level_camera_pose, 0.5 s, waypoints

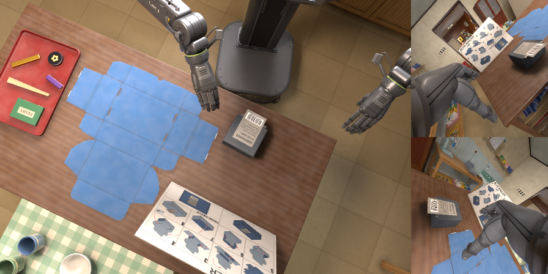R 19 828 241, 8 97 -23, 32 -24 -92, 81, tips 13 -10 103, 18 89 104, 3 90 105, -11 90 102, -24 88 86. L 445 829 174, -15 97 -20, 58 24 77, 81, tips 13 10 103, 18 -89 104, 3 -90 105, -11 -90 102, -24 -88 86. Base. Camera 1047, 1 99 13, 100 -1 0
R505707310508597477532476408081t500500500i500500500m500500500r500500500l500500500 L611707293485597480558524577081t500500500i500500500m500500500r500500500l500500500 B500500500

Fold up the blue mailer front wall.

R504707310508597478532476408081 L611707293486597480559525577081 B530356439
